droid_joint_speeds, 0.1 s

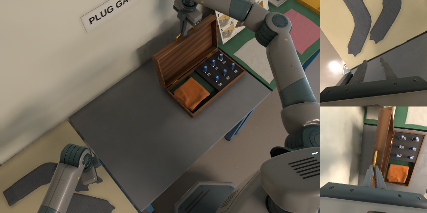R joints 96 42 -86 65 -93 93 -65, 762 -406 256, 12 -1 -99, -99 4 -12, 8. L joints 85 56 -85 115 -92 92 -53, 542 304 158, -1 0 -100, 93 -37 -1, 50. Torso joints 713. Base. Camera 200 233 1176, 34 -28 -90, -68 -73 -3

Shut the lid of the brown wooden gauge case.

[-0.01, 0.00, 0.02, -0.03, 0.02, -0.02, -0.03, 0.96, 0.00, 0.00, 0.00, -0.01, 0.00, 0.00, 0.00, 0.61, 0.000, 0.000, 0.000, 0.00]
